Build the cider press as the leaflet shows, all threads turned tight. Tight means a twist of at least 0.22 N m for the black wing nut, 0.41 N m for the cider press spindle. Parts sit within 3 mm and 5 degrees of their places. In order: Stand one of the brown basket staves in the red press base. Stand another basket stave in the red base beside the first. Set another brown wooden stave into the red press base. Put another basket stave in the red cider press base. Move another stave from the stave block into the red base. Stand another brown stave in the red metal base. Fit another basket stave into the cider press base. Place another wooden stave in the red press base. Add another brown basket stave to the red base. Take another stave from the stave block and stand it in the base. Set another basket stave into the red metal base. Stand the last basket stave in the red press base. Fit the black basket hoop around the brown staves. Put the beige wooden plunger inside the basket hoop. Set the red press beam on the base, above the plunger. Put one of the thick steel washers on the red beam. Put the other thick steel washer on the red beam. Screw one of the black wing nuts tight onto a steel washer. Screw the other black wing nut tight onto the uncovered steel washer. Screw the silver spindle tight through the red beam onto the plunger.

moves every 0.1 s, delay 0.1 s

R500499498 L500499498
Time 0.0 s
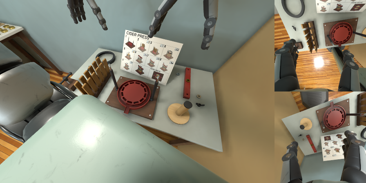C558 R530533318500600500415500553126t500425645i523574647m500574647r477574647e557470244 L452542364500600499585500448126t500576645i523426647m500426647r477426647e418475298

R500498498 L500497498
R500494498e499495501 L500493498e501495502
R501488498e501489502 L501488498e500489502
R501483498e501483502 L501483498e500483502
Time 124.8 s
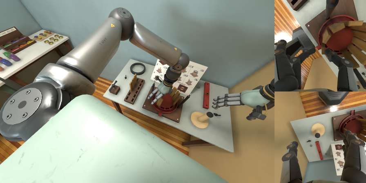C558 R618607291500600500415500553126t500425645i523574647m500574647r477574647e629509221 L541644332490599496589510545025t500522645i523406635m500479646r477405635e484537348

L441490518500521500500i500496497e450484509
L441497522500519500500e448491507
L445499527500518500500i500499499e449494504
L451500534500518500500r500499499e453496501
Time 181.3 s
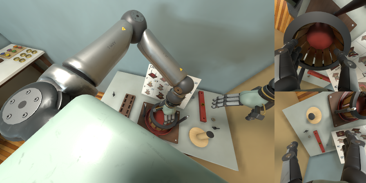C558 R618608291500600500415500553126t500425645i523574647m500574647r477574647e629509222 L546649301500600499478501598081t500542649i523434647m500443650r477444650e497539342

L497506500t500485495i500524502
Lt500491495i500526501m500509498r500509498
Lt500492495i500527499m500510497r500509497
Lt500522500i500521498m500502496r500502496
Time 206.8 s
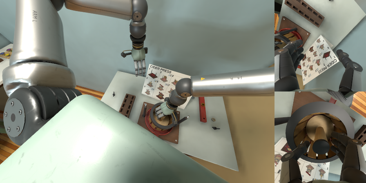C558 R546652301497600500402497479062t500461644i523538646m500540646r477537646e600531276 L503607364500600500478500598095t500557645i523444647m500444647r477444647e434515345

R500494498m500497500
R500486498
R500480499
R501479499
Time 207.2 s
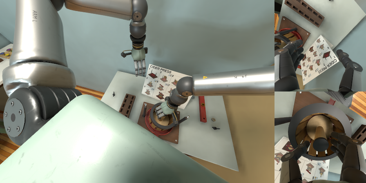C558 R546648301497600500402497479059t500461644i523538646m500537646r477537646e600529275 L503607364500600500478500598095t500557645i523444647m500444647r477444647e434515344

R500480500500506499500t500503500i500497500m500497500r500497500e500486496
R499480502500518499500t500507500i500493500m500493500r500493500e501488496
R498483505500527499500t500510500i500490500m500490500r500490500e500494498
R498487510500531499500t500504500i500497500m500498500r500498500e500498500
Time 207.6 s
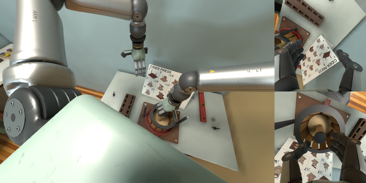C558 R546639302498600500400498496051t500464645i523534646m500533647r477533646e601523273 L503607364501600500478500598095t500557645i523444647m500444647r477444647e434515345

R496491514500531500500t500507499i500497500m500497500r500497500e495503504
R495494517500532499500t500501500r500499500
R495497519500532499500t500504500i500496500m500495500r500496500
R495500520500532499500t500504500i500496500m500495500r500496500
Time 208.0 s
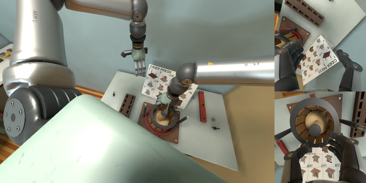C558 R544636309499600501410499543042t500470644i523530646m500529647r477530646e599524275 L503607364500600500478500598095t500557645i523444647m500444647r477444647e434515345

R495503518500531500500t500502500i500499500m500499500r500499500
R496505516500532500500t500512497i500494499m500494499r500494499
R497509513500532500500t500500501i500499500m500499500r500500501e492514508
R498513510500532499500t500503500i500498500m500497500r500498500
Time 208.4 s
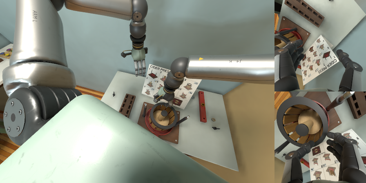C558 R542638317499600500439500580031t500476643i523525646m500525646r477525646e596530278 L503607364500600500478500598095t500557645i523444647m500444647r477444647e434515344

R498516506501529499500t500497502m500501501r500500501
R499516503501523500500t500498501m500501500
R500513500500516500500
R501507499
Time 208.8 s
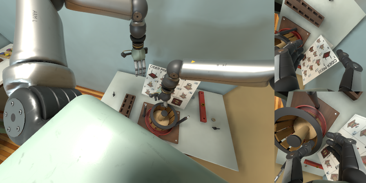C558 R541645320500600500475500597033t500474645i523525646m500525647r477525647e594537281 L503607364501600500478500598095t500557645i523444647m500444647r477444647e434515344

hold
R500500498
R500500498
hold
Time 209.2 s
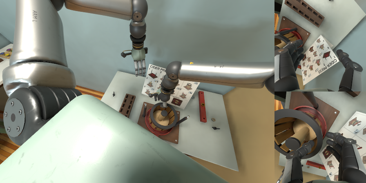C558 R541646320500600500478500598033t500474645i523525646m500525646r477525647e594539281 L503607364500600500478500598095t500557645i523444647m500444647r477444647e434515344

hold
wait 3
R500504499
R500510499
R500512498
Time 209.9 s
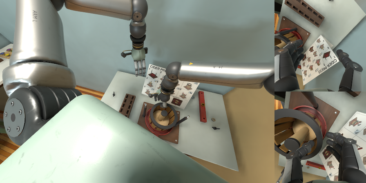C558 R541648320500600500478500598033t500474645i523525646m500525646r477525647e594539281 L503607364500600500478500598095t500557645i523444647m500444647r477444647e434515344

R499511498
R500507499
R500502499
R500499498
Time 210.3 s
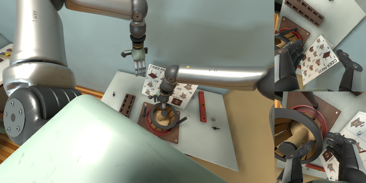C558 R541652320500600500478500598033t500474645i523525646m500525646r477525647e593543282 L503607364500600500478500598095t500557645i523444647m500444647r477444647e434515344

Rt500502500m500499500r500498500
Rt500505500i500496501m500495500r500494500
Rt500505500
Rt500505500i500496500m500495500r500494500
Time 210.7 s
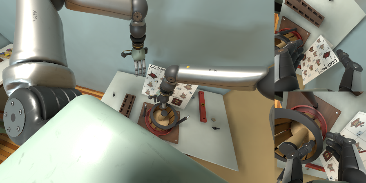C558 R541652320500600500478500597029t500476645i523523647m500523646r477522647e593543282 L503607364500600500478500598095t500557645i523444647m500444647r477444647e434515344

Rt500505500i500494500m500495500r500494500
Rt500505500i500494500m500496500r500494500
Rt500505500i500495500m500495500r500494500
Rt500505500i500494500m500495500r500494500
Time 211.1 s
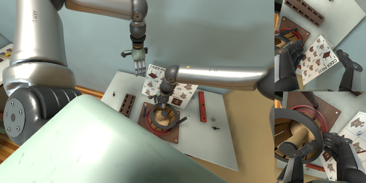C558 R541652320500600500478500598018t500482645i523517647m500517646r477515647e593543282 L503607364500600500478500598095t500557645i523444647m500444647r477444647e434515344

Rt500505500i500494500m500495500r500499500
Rt500500499i500495500m500501500
Rt500500499i500494499r500500499
Rt500505498i500498499m500497499r500496499
Rt500512496i500496498m500493498r500493498
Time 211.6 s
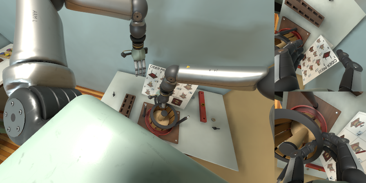C558 R541652320500600500478500598016t500482645i523511647m500516647r477513647e593543282 L503607364501600500478500598095t500557645i523444647m500444647r477444647e434515344

Rt500515495i500495498m500492498r500492498
Rt500513495
R500499499t500513495i500494498r500493497
R500499500r500492497
R500499501i500494497
Rt500513495
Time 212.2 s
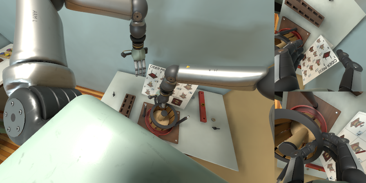C558 R541652320500600500478500598013t500484645i523512647m500515647r477512647e593543282 L503607364500600500478500598095t500557645i523444647m500444647r477444647e434515344

Rt500514495
R500499499i500494498m500492498
Rt500514494m500492497
Ri500493498r500491497
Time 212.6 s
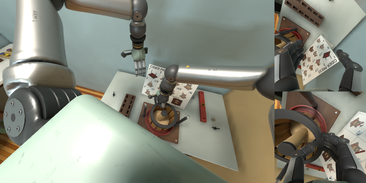C558 R541652321500600500478500597012t500484645i523512647m500515647r477512647e593543282 L503607364500600500478500598095t500557645i523444647m500444647r477444647e434515344

Rt500515494
Ri500493497r500491496
Rt500516493m500491497
R500499498r500490496
R499499497
Ri500493497
Rt500513495i500494498m500493497r500493497
Rt500504498i500498499m500498499r500497499
Rt500499500i500501500m500501500r500501500
hold
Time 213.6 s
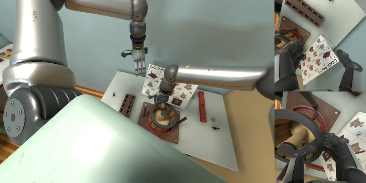C558 R540652320500600500478500597013t500484645i523512647m500515647r477513647e593543282 L503607364500600500478500598095t500557645i523444647m500444647r477444647e434515344

Ri500501500m500501500r500501500
Rt500499500i500501500m500501500r500501500
Rt500497500i500503500m500503500r500503500
Rt500493500i500508500m500506500r500508500
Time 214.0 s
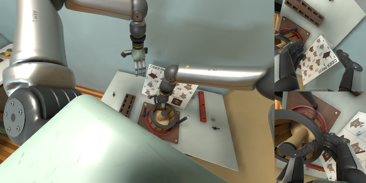C558 R540652320500600500478500597017t500482645i523513647m500516647r477514647e593543282 L503607364500600500478500598095t500557645i523444647m500444647r477444647e434515344

Rt500491500i500511500m500509500r500510500
hold
Ri500506500m500504500
hold
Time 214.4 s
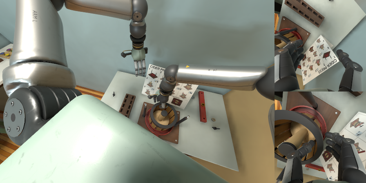C558 R540652320500600500478500597033t500474646i523523647m500525647r477524647e593543282 L503607364500600500478500598095t500557645i523444647m500444647r477444647e434515344

hold
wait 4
R500491498e501491499
R500482498
R501478499
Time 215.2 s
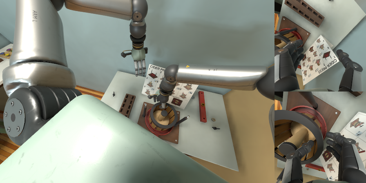C558 R540650320500600500478500597034t500473646i523525647m500525647r477525647e593541282 L503607364500600500478500598095t500557645i523444647m500444647r477444647e434515344

R502479498i500501500m500501500r500501500
R510477497500499500500t500496500i500504500m500504500r500505500
R521478495500497500500t500493500i500508500m500508500r500508500
R538485492500494500500t500490500i500510500m500510500r500510500
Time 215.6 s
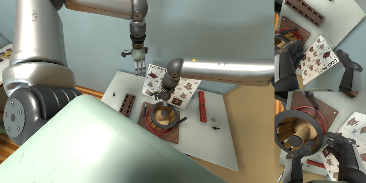C558 R542641320500600500477500597036t500472646i523526647m500526647r477526647e595535280 L503607364501600500478500598095t500557645i523444647m500444647r477444647e434515344

R554496490500491500500t500490499i500510499m500510499r500509499e535491475
R561505489500491501500e536495472
R561510489500492501500i500504500m500503500e533499472
R559512489500493500500m500501500r500502500e530504473
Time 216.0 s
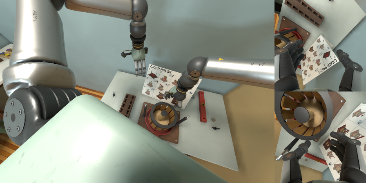C558 R563639317500600500466500594057t500462645i523537646m500537646r477536647e609531270 L503607364501600500478500598095t500557645i523444647m500444647r477444647e434515344

R557513488500493500500t500499500e526504474
R557515486500494500500e524505474
R557515483501494500500e522505473
R554515479501493500500e523509470
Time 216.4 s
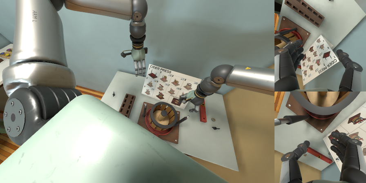C558 R588645312500600500457500590060t500460645i523539647m500538646r477538647e621532257 L503607364501600500478500598095t500557645i523444647m500444647r477444647e433515344

R555515476500493500500e524516467
R553515472500493500500e524522463
R551515470500493499500e520519464
R550516468500493499500e517518464
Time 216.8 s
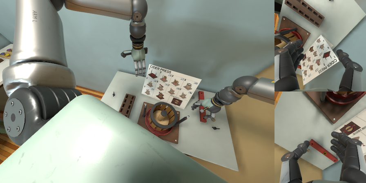C558 R612652302499600500448499585060t500460645i523539647m500538646r477538647e631538242 L503607364501600500478500598095t500557645i523444647m500444647r477444647e433515345

R549517468501493500500e514516465
R547520468501492500500e511519467
R545524470500492500500e507521474 Le503502501
R541532472500492500500e504520486
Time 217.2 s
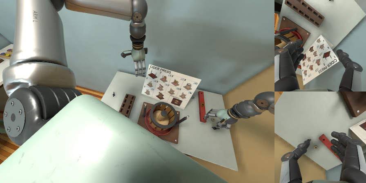C558 R634660289500600501439499579060t500460645i523539647m500538646r477538647e638546226 L503607364500600500478500598095t500557645i523444647m500444647r477444647e433515345

R535537477500493499500e500521492
R522536485500495499500e499527499
R510529492500496499500
R503517497
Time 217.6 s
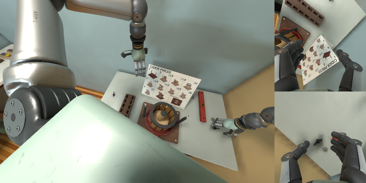C558 R649675279500600500431500573060t500460645i523539647m500538646r477538647e638555221 L503607364500600500478500598095t500557645i523444647m500444647r477444647e433515345

hold
R498499500501500500500
hold
R499499499
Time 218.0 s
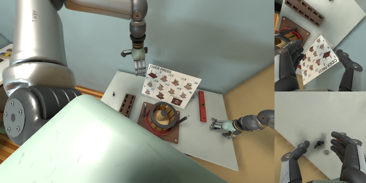C558 R650679278500600500430500571060t500460645i523539647m500538646r477538647e638558222 L503606364500600500478500598095t500557645i523444647m500444647r477444647e433515345

hold
hold
R499499500
R498499500
hold
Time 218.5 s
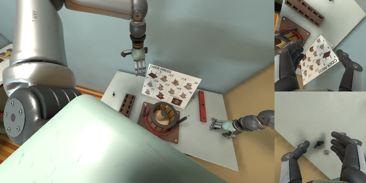C558 R650679278500600501430500571060t500460645i523539647m500538646r477538647e638558221 L503606364500600500478500598095t500557645i523444647m500444647r477444647e433515345

hold
hold
B500498504
B500493514
B501485528
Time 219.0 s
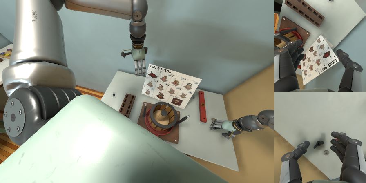C558 R649679278500600500430500571060t500460645i523539647m500538646r477538647e638558221 L503606364500600500478500598095t500557645i523444647m500444647r477444647e433515345

R500499499 B501476543
B502470555
B502465564
B503462569
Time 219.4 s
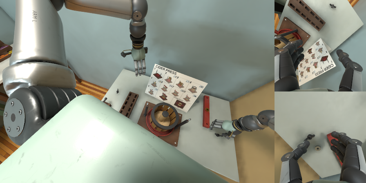C558 R650679278500600500430500571060t500460645i523539647m500538646r477538647e640558223 L503607364501600500478500598095t500557645i523444647m500444647r477444647e432515342

B503461572
B503462572
R499499500 B502465567
B502469558
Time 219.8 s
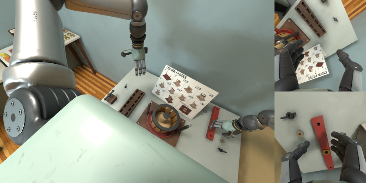C558 R649679279500600501430499571060t500460645i523539647m500538646r477538647e638558222 L503606364500600500478500598095t500557645i523444647m500444647r477444647e433515345

B502476545
B501483533
B500491517
hold
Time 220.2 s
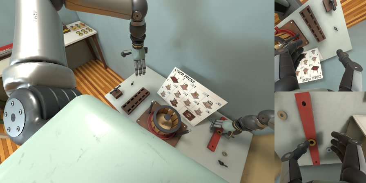C558 R649679279500600500430499571060t500460645i523539647m500538646r477538647e637558222 L502606364500600500478500598095t500557645i523444647m500444647r477444647e432515345

hold
hold
hold
hold
